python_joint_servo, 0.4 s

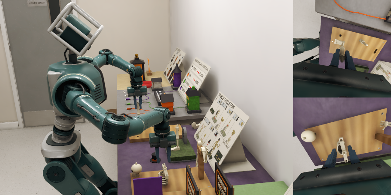R joints 72 60 -88 115 -104 82 -35, 399 -253 102, 1 0 -100, 100 0 1, 36. L joints 109 73 -118 132 -92 79 -32, 327 281 170, 0 0 -100, 100 0 0, 17. Torso joints 381. Base. Camera 250 -1497 775, 7 95 -30, 99 -9 -5
right.servo_j([1.264, 1.047, -1.533, 2.003, -1.811, 1.423, -0.604])
right.gripper.move(0.036)
left.servo_j([1.909, 1.276, -2.061, 2.305, -1.607, 1.380, -0.558])
left.gripper.move(0.017)
torso.move(0.381)
base.move(0.000, 0.000, 0.000)

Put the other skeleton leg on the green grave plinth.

left.servo_j([1.890, 0.894, -1.996, 2.113, -1.483, 1.322, -0.401])
left.gripper.move(0.000)
